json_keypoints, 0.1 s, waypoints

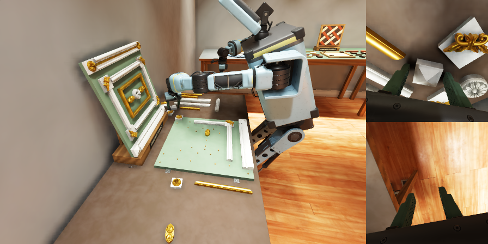R 299 -452 98, 0 0 -100, 3 -100 0, 44. L 622 -33 17, 10 -19 -98, 89 46 0, 63. Base. Camera 285 1068 623, 20 -82 -54, -98 -21 -5
{"right": {"points": [298.6, -452.1, 217.7, 298.3, -419.7, 97.8, 300.1, -483.9, 97.6]}, "left": {"points": [609.8, -9.8, 134.1, 659.0, -13.6, 17.0, 585.3, -52.4, 16.9]}, "base": [0.0, 0.0, 0.000]}

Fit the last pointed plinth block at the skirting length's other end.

{"right": {"points": [298.9, -451.4, 217.5, 298.6, -419.0, 97.6, 300.4, -483.2, 97.5]}, "left": {"points": [609.6, -10.0, 135.1, 646.0, -20.6, 18.1, 597.9, -45.8, 18.0]}, "base": [0.5, -0.7, 0.000]}
